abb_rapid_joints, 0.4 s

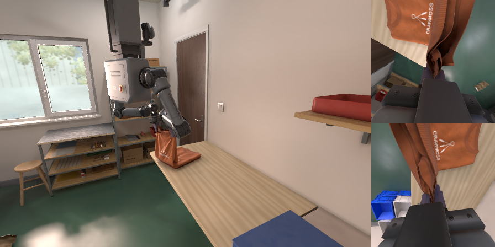R joints 7 32 -66 128 55 -104 -74, 280 -114 1103, 13 0 -99, 99 -1 13, 11. L joints 9 31 -68 127 55 -105 -74, 281 102 1103, 13 0 -99, -99 1 -13, 11. Torso joints 716. Base. Camera -632 -1140 1587, 69 67 -27, 69 -72 -2
T_ROB_R: MoveAbsJ [6.6,32.0,-66.3,128.2,55.0,-104.0,-74.1], vmax, fine, tool0;
T_ROB_R: g_MoveTo 10.8;
T_ROB_L: MoveAbsJ [8.8,30.6,-68.5,127.0,55.2,-104.9,-73.7], vmax, fine, tool0;
T_ROB_L: g_MoveTo 10.6;
Set_torso [716.3];
Set_base [0.0,0.0,0.0];

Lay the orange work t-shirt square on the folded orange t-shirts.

T_ROB_R: MoveAbsJ [3.5,25.1,-57.4,120.1,57.7,-105.8,-86.3], vmax, fine, tool0;
T_ROB_R: g_MoveTo 5.7;
T_ROB_L: MoveAbsJ [5.6,24.3,-60.0,119.0,57.8,-106.2,-84.9], vmax, fine, tool0;
T_ROB_L: g_MoveTo 5.8;
Set_base [-0.1,-0.1,0.0];
